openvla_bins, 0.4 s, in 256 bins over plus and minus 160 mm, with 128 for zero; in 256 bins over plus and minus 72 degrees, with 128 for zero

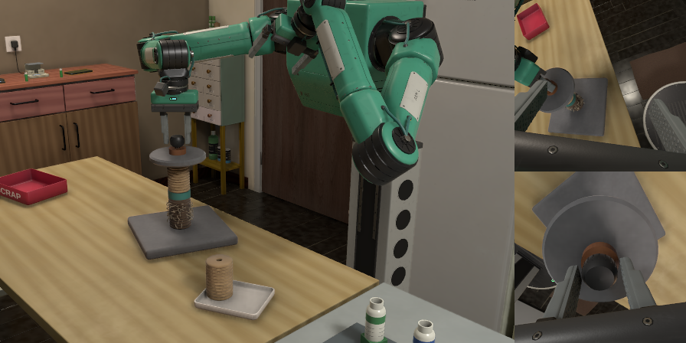R -202 -82 1502, 1 95 32, -100 0 3, 43. L 42 -266 1435, -49 47 74, 87 26 41, 110. Base. Camera 659, 0 -95 -32

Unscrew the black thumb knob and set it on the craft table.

128 128 128 129 208 155 99 128 128 128 128 128 128 255 128 128 128
